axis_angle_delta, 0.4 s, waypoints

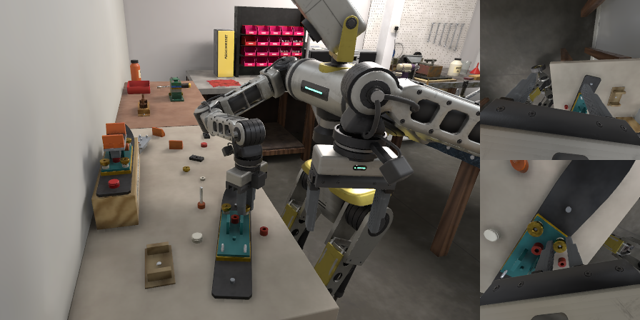R 331 62 42, 0 0 -100, -90 -44 -1, 24. L 333 391 218, 0 0 -100, 90 -43 0, 88. Base. Camera 663 697 514, -40 -81 -42, -91 42 3

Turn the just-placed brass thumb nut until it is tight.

right position: 0.0 0.0 -0.2; rotation: -0.52 -0.03 -0.85 0.5; gripper: 0.0
left position: 0.1 0.1 -0.1; rotation: -0.85 0.52 -0.07 0.7
base: 0.0 0.0 0.0
